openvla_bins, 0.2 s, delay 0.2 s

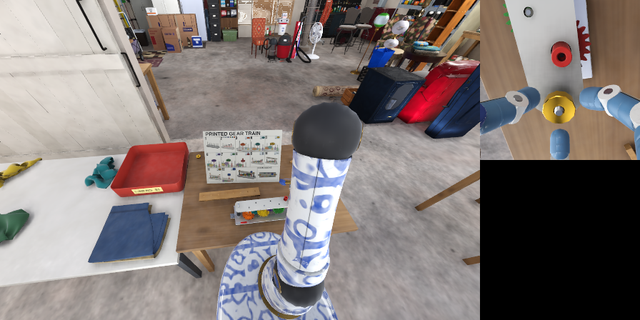R 261 170 732, 0 67 74, 54 -62 57, 40, tips 0 -28 147, 24 14 147, -24 14 147. Base. Camera 778, 0 -68 -73

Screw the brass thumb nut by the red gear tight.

128 128 128 128 70 63 71 128 128 128 128 128 128 128 128 128 128 128 128
